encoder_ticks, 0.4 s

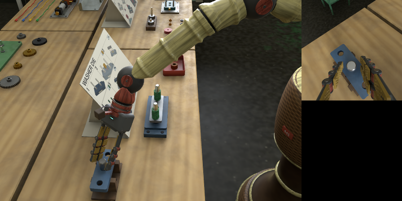R joints 7 56 8 61 38 33 116, 929 -15 113, 47 27 -84, 49 -87 -1, 46. Torso joints 258. Camera 955 633 874, -22 -74 -64, -95 31 -3
2125,2682,2143,2744,2475,2419,3369,46,258

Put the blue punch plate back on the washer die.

2125,2684,2146,2744,2481,2414,3362,14,258
